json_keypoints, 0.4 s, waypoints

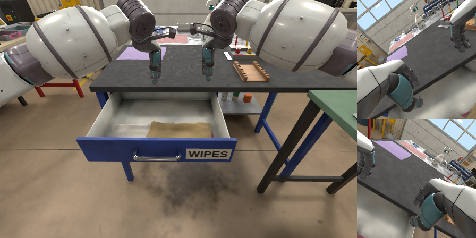R 907 -119 939, -1 1 -100, 100 -2 -1, 34, tips 22 31 153, 30 85 155, 6 86 154. L 896 94 931, -2 0 -100, -100 1 2, 34, tips 21 -31 153, 30 -85 154, 6 -85 154. Base. Head 0 40. Camera 264 0 1234, 77 0 -64, 0 -100 0
{"right": {"points": [908.1, -119.4, 1059.0, 879.8, -118.2, 939.3, 933.6, -119.0, 938.7], "thumb": [21.5, 30.9, 153.4], "index": [30.0, 84.6, 154.7], "middle": [5.8, 85.6, 154.3]}, "left": {"points": [897.9, 93.4, 1050.6, 868.7, 93.9, 931.1, 922.6, 93.3, 930.1], "thumb": [21.4, -30.8, 153.5], "index": [29.7, -84.9, 154.3], "middle": [5.7, -85.3, 154.0]}, "base": [0.0, 0.0, 0.000], "head": [0.000, 0.699]}

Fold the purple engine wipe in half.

{"right": {"points": [1054.7, -121.1, 1051.2, 1027.5, -119.7, 931.3, 1081.2, -120.7, 931.1], "thumb": [21.6, 30.9, 153.4], "middle": [5.8, 86.2, 154.3]}, "left": {"points": [1055.0, 91.7, 1050.7, 1028.0, 92.1, 930.7, 1081.9, 91.6, 930.7], "thumb": [21.7, -30.6, 152.6], "index": [29.6, -84.7, 154.2], "middle": [5.7, -85.2, 154.1]}, "base": [-0.1, 0.0, 0.000], "head": [-0.002, 0.699]}
